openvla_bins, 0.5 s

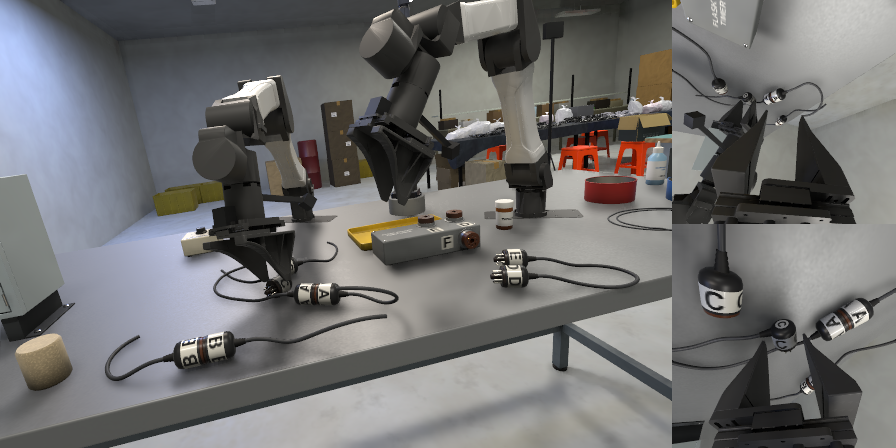R -98 82 578, 14 99 -1, 80 -13 -59, 48. L 90 -43 544, -37 93 0, 45 18 -87, 42. Camera 250, -12 -96 -26

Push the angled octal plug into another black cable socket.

129 139 128 126 129 129 162 128 128 128 128 128 128 141
